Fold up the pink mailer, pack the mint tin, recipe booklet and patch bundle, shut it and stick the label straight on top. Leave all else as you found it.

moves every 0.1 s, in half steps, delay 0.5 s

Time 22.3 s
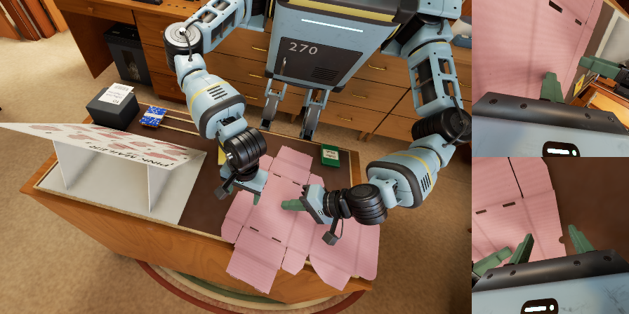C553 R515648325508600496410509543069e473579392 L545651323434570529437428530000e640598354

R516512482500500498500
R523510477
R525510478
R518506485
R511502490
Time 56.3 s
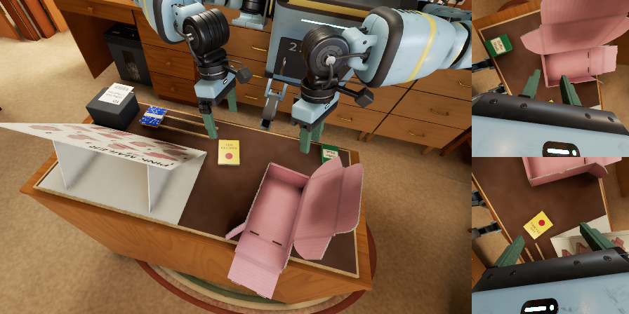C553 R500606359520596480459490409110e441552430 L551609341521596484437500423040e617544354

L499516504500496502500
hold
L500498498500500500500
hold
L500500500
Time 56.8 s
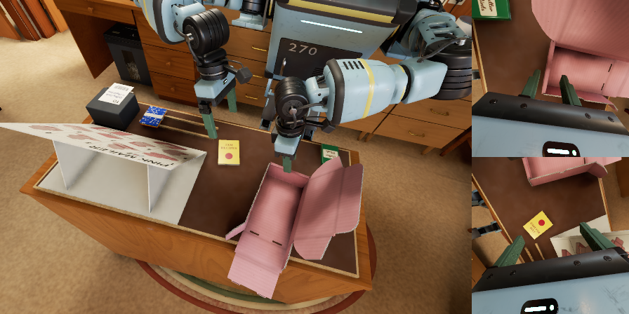C553 R500606359520596480459490409110e441552430 L547632345524596490460500408040e609557354

hold
hold
hold
L502498502
hold
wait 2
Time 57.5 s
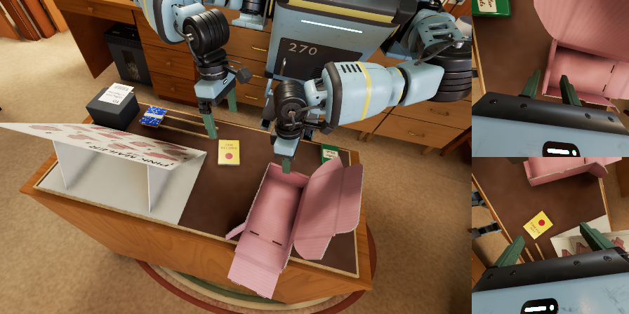C553 R500606359520596480459490409110e441552430 L547632345524597490460500408040e609557354

L500520500
L500542502
L500554502
L500552502
L500550502e490522503
L498546502500498500500
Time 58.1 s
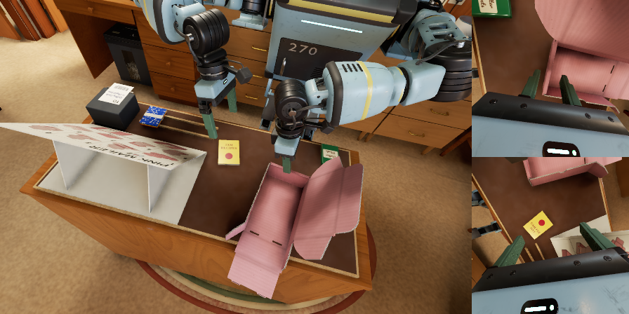C553 R500606359520596480459490409110e441552430 L548631345524597490460500408040e609557354

L500530502
hold
hold
hold
L500500500500500500468
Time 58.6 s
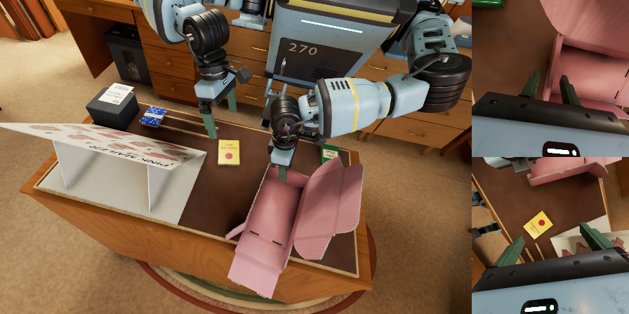C553 R500606359520596480459490409110e441552430 L548645346524597490460500408040e607565354

hold
hold
hold
hold
hold
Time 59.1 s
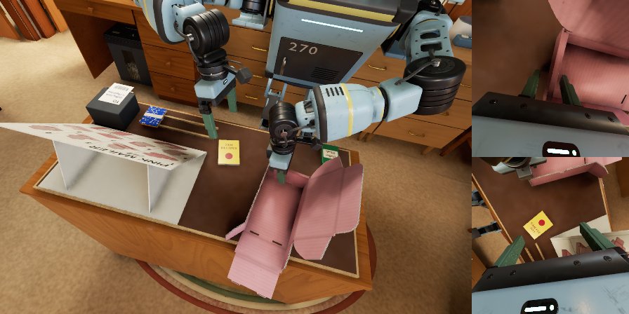C553 R500606359520596480459490409110e441552430 L548648346524597490461500408037e607566354

L500500500500500500497
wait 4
L518484498500512500500
L542472496500526500500
L572478494500542500500
L592492491500556500500
L601498484500564500500e608466481
L596500481500566500500e608470489
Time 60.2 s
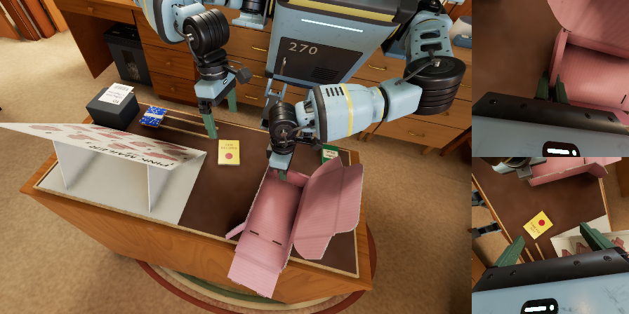C553 R500606359520596480459490409110e441552430 L548648346524597490461500408009e607566354

L592500477500564500500e609474497
L587500472500564498500
L580500467500564498500
L574500466500564500500
L566498465498562500500e592488520
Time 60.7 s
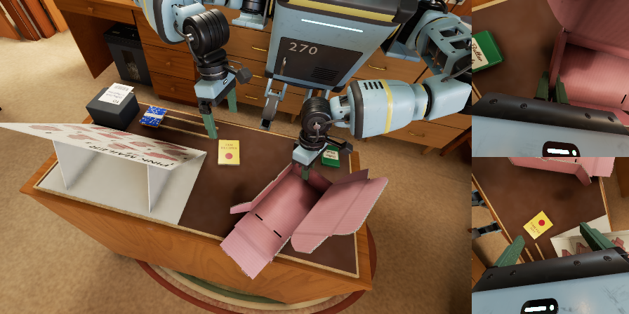C553 R500606359520596480459490409110e441552430 L567644343517597481427500432009e628558349

L558500466498558498500
L543506472500546498500e563512520
L530512480500532500500e546524514
L517524490500518500500e527528506
L505526495e504520499
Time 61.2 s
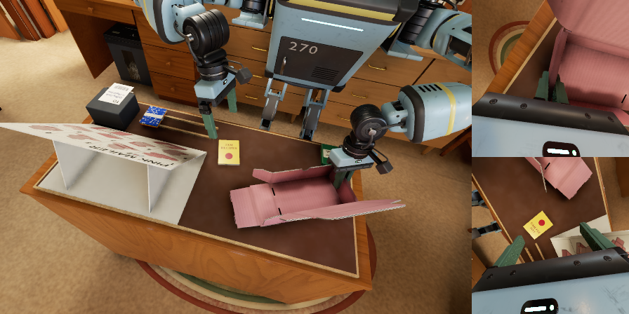C553 R500606359520596480459490409110e441552430 L592644334502597475400500492009e661553352

L500520500500502500500
L500510498500500500505
hold
hold
hold
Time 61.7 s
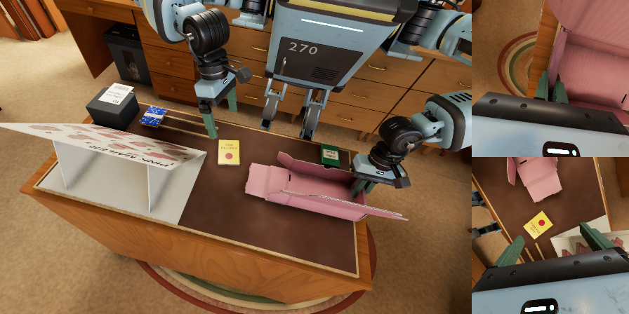C553 R500606359520596480459490409110e441552430 L600647329494597475403500524009e671557354

hold
hold
hold
R499500496
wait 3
R528518498500502498500
R558536496497504496500
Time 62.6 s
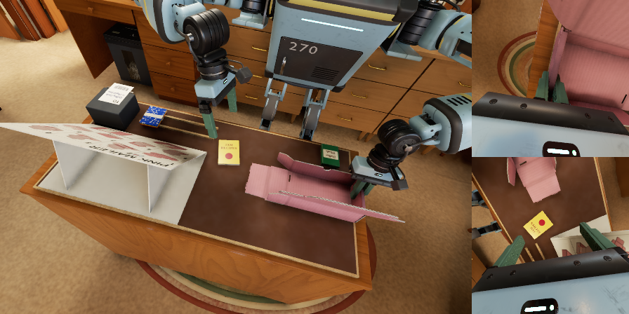C553 R500606359520596480459490409110e441552430 L600648329494597475403500525009e671558354

R584552494497504496500
R596556495497504494500
R602562496497506492500e539514432
R600562496497506492500
R587562498497506492500
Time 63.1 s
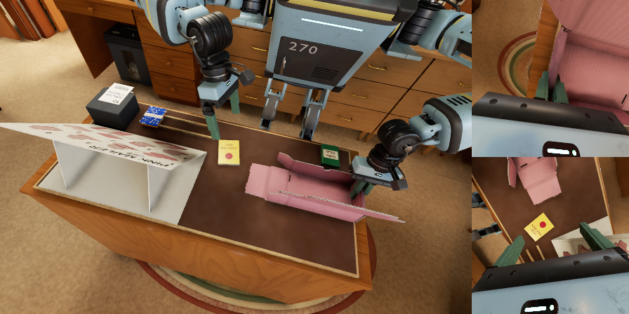C553 R505610358520596479458489410110e443553427 L600648329494597475403500525009e671558354

R566562499494508489500
R533562504492510485500
R503560506490512483500
R487558508490512483500e474544532
R489552506490510485500
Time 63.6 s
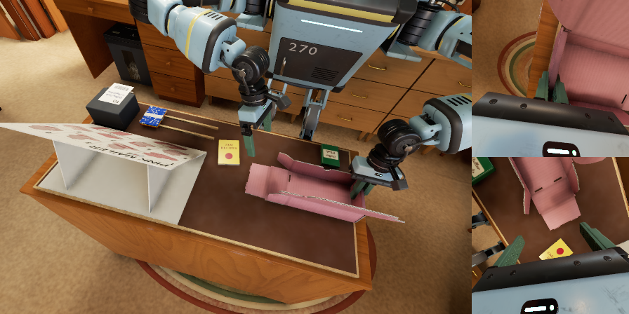C553 R531626357524594475452490413110e453558409 L600648329494597475403500525009e671558354

R513532492493506491500
R537512475
R534502455
R514500444
R496500438
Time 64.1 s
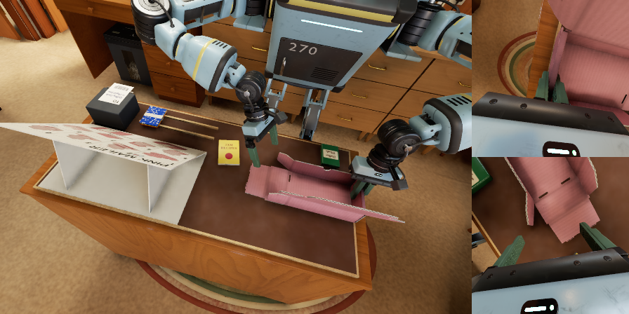C553 R534640358533588466443489418110e451568411 L600648329494597475403500525009e671558354

R487500435
R485500435e518490481
R486500439500498500500e516492484
R497500460500486500500e514496486
R510502484500472500500e513500488 L500510500500500500500
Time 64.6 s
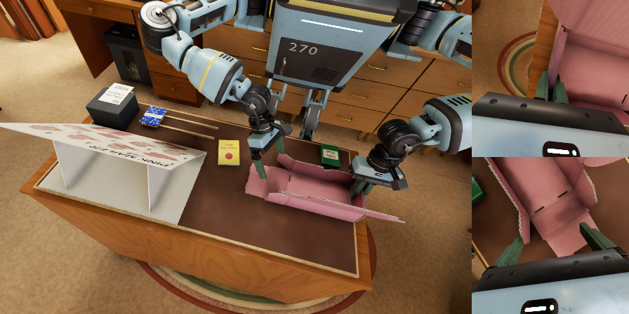C553 R539643349535586463442489419110e456573406 L600648329494597475403500525009e671558354

R517500494498464500500e511502490
R518500496498462498500e511508490
R516502498500466498500
R514502500500472500500
R513500504500484500500
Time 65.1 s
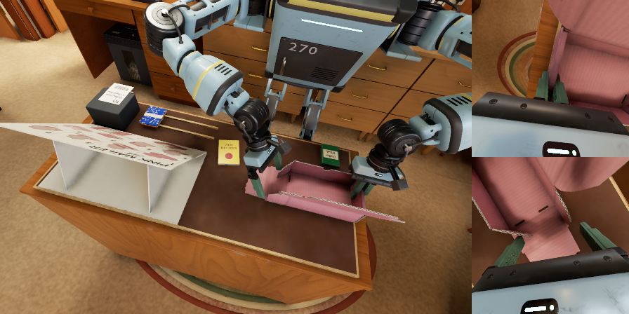C553 R537643336539586468451490414110e461571401 L600648329494597475403500524009e671558354

R511500507500496500460
R512502511500500500500
R512502511
R512502511
R514500510
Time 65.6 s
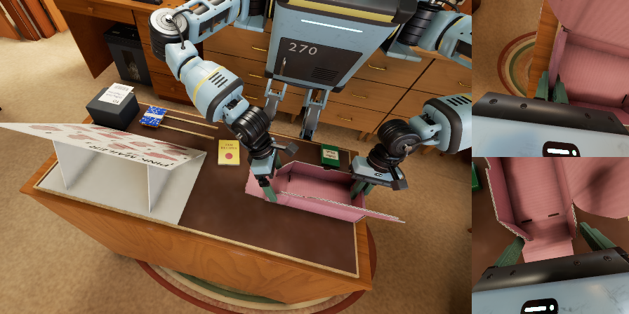C553 R541643335546586479475489404110e463573399 L600648329494597475403500524009e671558354

R519500503
R526500498500500500480
R529500494
R529500492
R531502490501500504500e533492475
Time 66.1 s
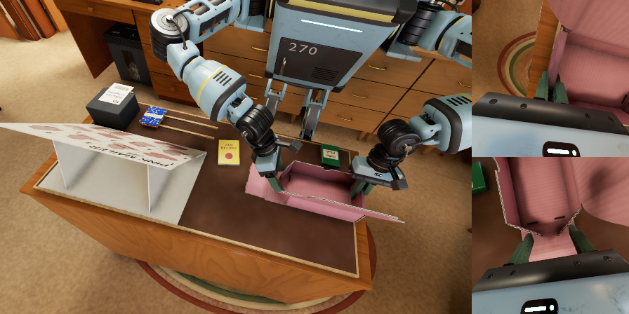C553 R544643338546586479476489404070e463573399 L600648329494597475403500525009e671558354

R535502489503500508505
R537500489504500512500
R535502489504502512500
R523500493
R510500497500500502530
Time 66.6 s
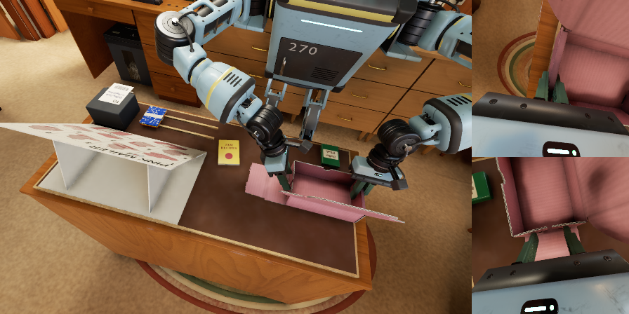C553 R550643338546586479476489404050e467573396 L600648329494597475403500525009e671558354

R504500497
hold
hold
hold
hold
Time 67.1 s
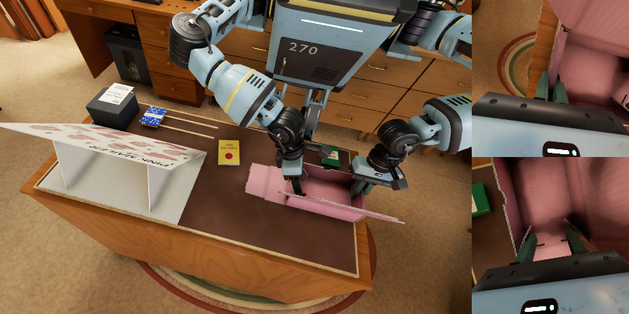C553 R558643336539590481476490404062e477571389 L600648329494597475403500525009e671558354

R500498500
R492478501500500502500
R486454502501500506490
R480440503501502508485e489456506
R480444503503502506500e489454508
R488466502503500504500e495472505
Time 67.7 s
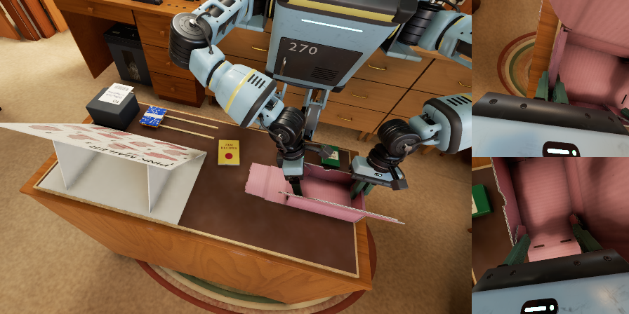C553 R558643335539590481476490404085e477571389 L600648329494596474403500525009e671558354

R496488499
hold
hold
hold
hold
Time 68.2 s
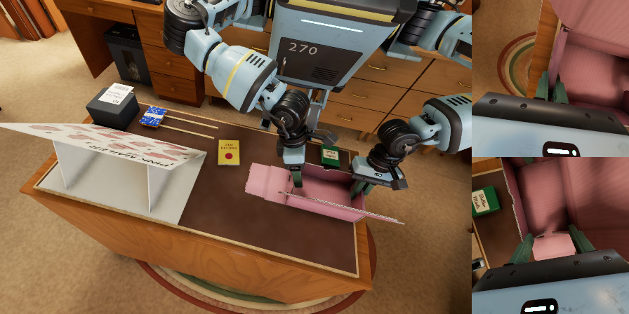C553 R554630337534592481475489404070e475563390 L600648329494596474403500525009e671558354

hold
hold
R490500501506516497500
R480498505513534494460
R471496508521548493500
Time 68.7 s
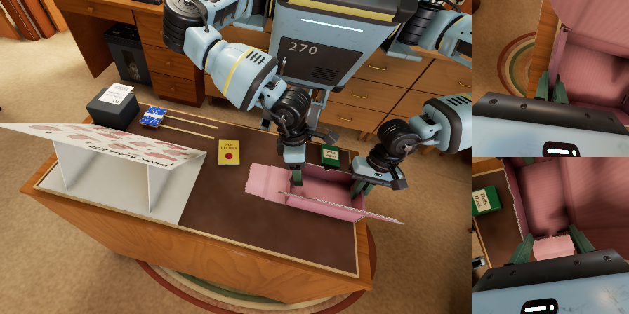C553 R554630337534592482476490403070e475562390 L600648329494596474403500525009e671558354

R465494511525556492500
R463494511527560490500e472488520
R461494511527562490500e474484520
R463496511527562490500
R463496513527560490500
R463494511527562490500
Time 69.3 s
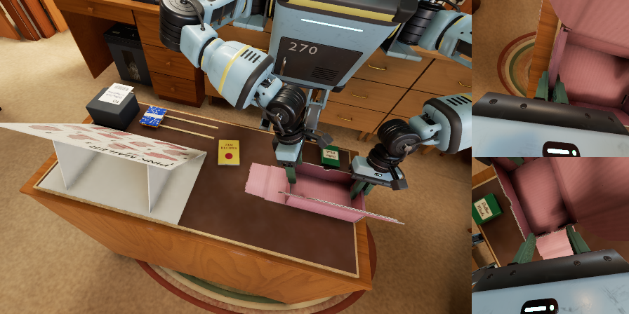C553 R550629338533593483456499410053e472561392 L600648329494596474403500525009e671558354

R463494511527562490500e478490519
R463494511527562490500
R461496511527562490500
R452504515525556489500
R438514519520548487495
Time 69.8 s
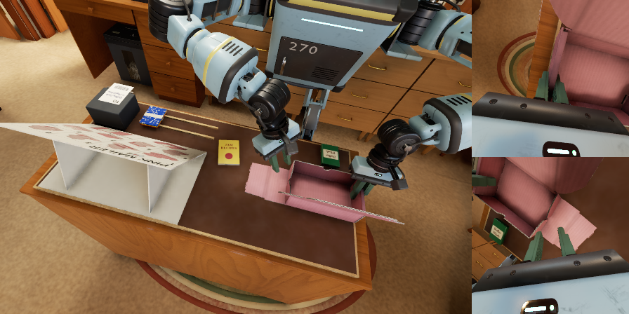C553 R540628342534593487414525456030e464559398 L600648329494596474403500525009e671558354

R426516520513528490500e454506551 L502506500503498506500
R424514521506510497500e458508550 L502504500504498512500
R439512514e471508538 L502502500504498514500
R459516510501500504500 L502500500504498514500
R478518503501500506500 L502500498504500514500
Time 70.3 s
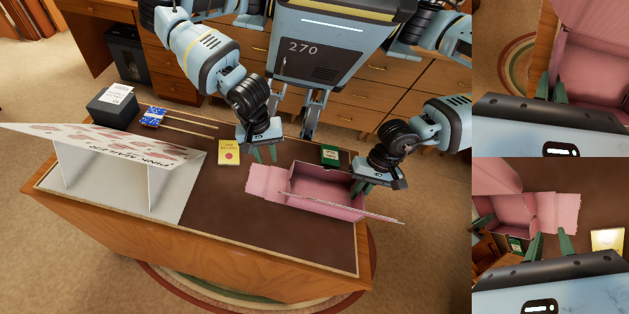C553 R530627345536593489408537509030e458558404 L600648329493596474403500525009e671558354

R492524503503498508500 L502502500504500514500
R498520500501498508500 L502500500504500514500
R500520500501500506500 L502500500504500514500
R510522499
R522524495
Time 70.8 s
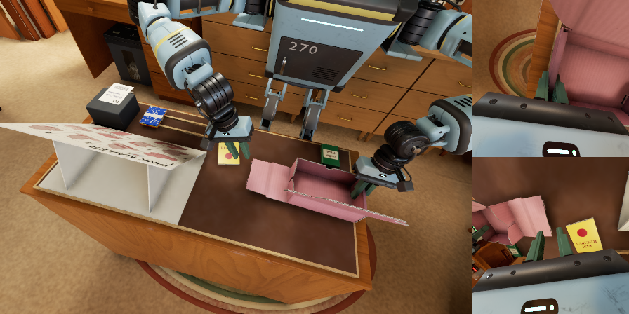C553 R513630349538592490411539524025e449560415 L600648329485596477403491524009e676559356

R529520492
R531510492 L500500500500500502500
R529494492e517488479
R525480492e514484484 L500500500
R520470495e509484491
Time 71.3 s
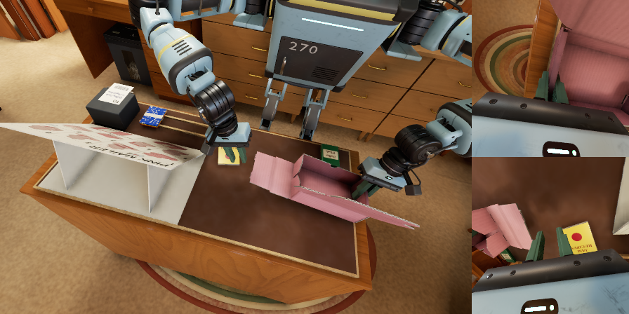C553 R513637349533594491409534524025e451563412 L601648329475595480405480524009e682561359

R518464498
R522458495499500496500
R525460494499500492510 L496500501500502500500
R529476492496500484500 L494500501499502494500
R529500492492500475517 L494500501498500486500
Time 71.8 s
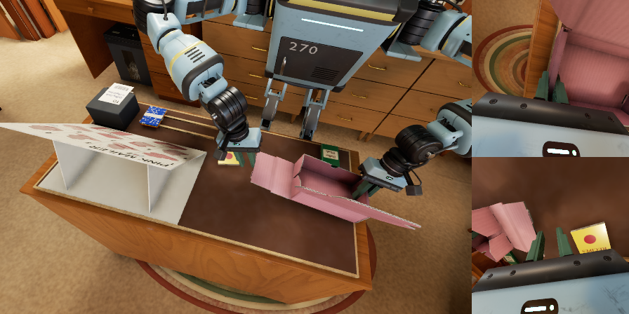C553 R520636347533594491409534524024e454561407 L601648328475595479405480524009e682561360

R535518491492500469500 L492502503498500484500
R541526490491500467510 L494502503496500482500
R547532489494500471500e502548498 L496506503496500482500e461488483
R547534488495500476500e509540491 L496510501496502484500
R549520487496500486500 L498510500499502492500
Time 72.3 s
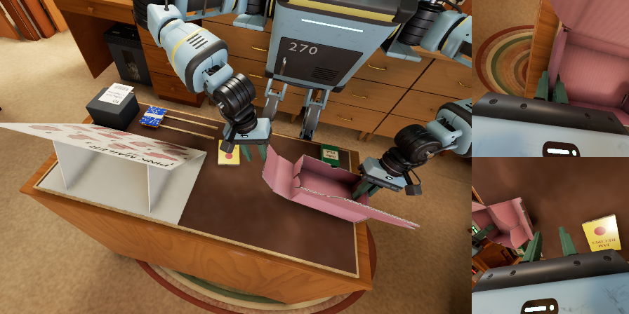C553 R526628346540591489412542523041e454561408 L601648328478595479404484524009e679561358

R549506487 L498510500500500498500
R533498489
hold
hold
hold
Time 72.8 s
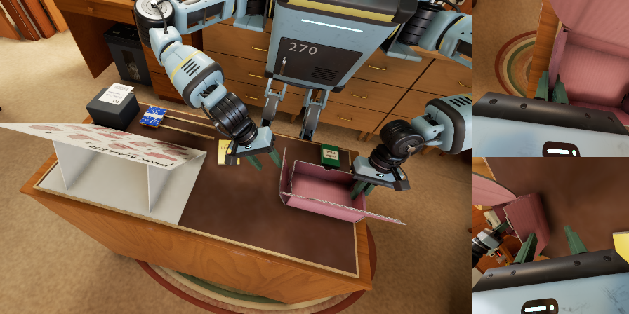C553 R536634343561578484425563520055e454571408 L600648329493597475403499524009e672558355

hold
hold
R519500491
R536502485500498500500
R544502484
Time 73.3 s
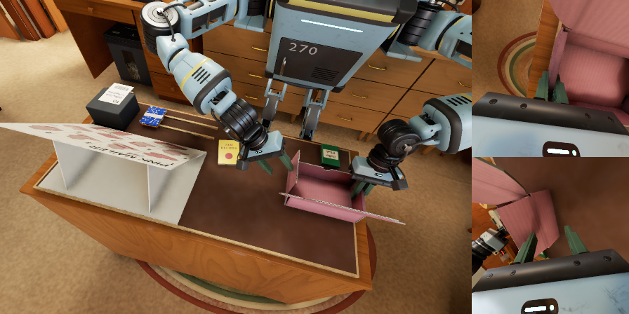C553 R543635342563576484426565519055e457572404 L600648329494597475403500524009e671558354

R541504486
R531508490
R520516495500500500476
R506522497
R496526501500500500477e502506500
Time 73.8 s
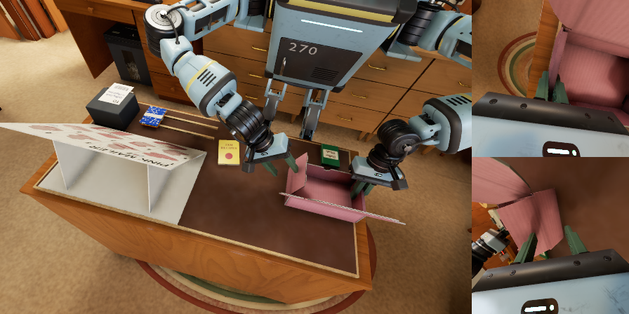C553 R547635340563576485426564518055e460573402 L600648329494597474403500524009e671558354

R494530501
R498532500
hold
R498520502
R498516502503500504500
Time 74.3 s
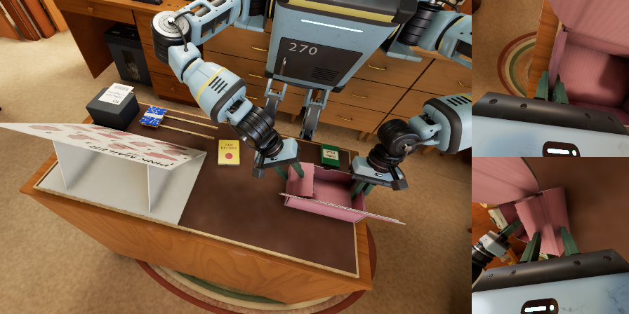C553 R552638339563576484426565518031e464575398 L600648329494596474403500524009e671558354

hold
hold
hold
hold
R502514500
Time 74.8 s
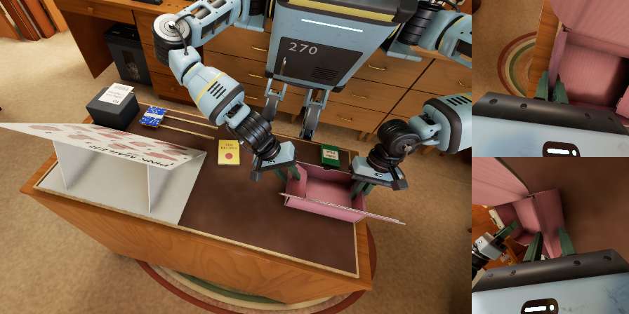C553 R552641339564575484427566518031e464576398 L600648329494596474403500524009e671558354

R506520497503498504495
R505518495504498514500
R505514495508500525503
R507514495509500535500
R507512495510500541500
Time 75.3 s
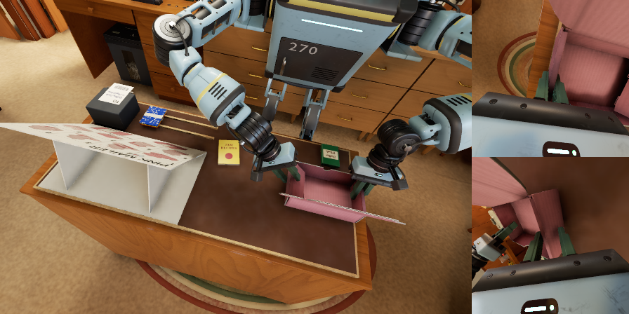C553 R553642338563576484426565518031e465577398 L600648329494596474403500524009e671558354

R502506498510500543497e569444460
R502506498510500543500
R502510498510500541500
R502514498509500539500
R500516498509500535500
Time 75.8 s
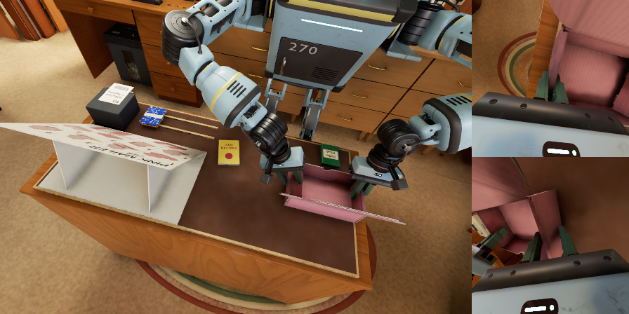C553 R554645338543590490413545521034e475569390 L600648329494596474403500524009e671558354

R500516498506500529500
R496514501504500518500
R490508501501502506490
R486506502500500502490
R486502502500500500490
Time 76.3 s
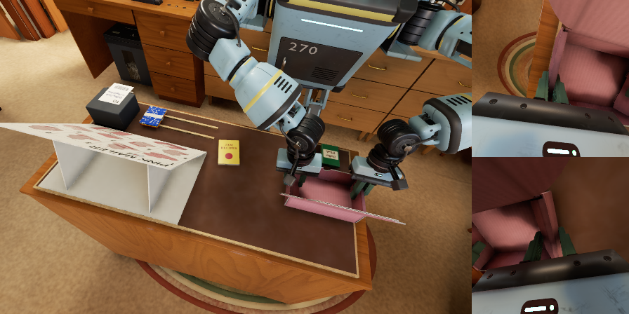C553 R554646338511599497403511523032e491561383 L600648329494596474403500524009e671558354

R488504502500500502490
R492506501502500502490
R494512501503500504491
R496520501501500504493
R500528500500500502500e512508496
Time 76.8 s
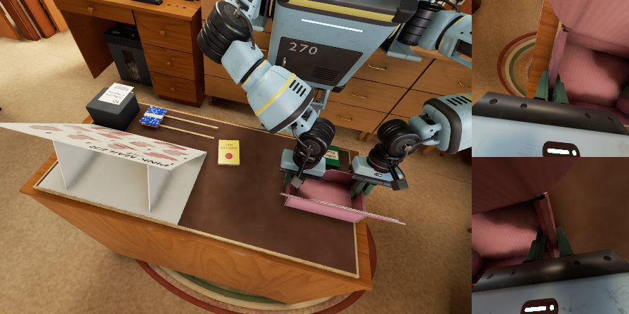C553 R553648338501600499403501524020e497561381 L600648329494596474403500524009e671558354

R500536500
R500540500502500500497
R502542500
R502538500
hold
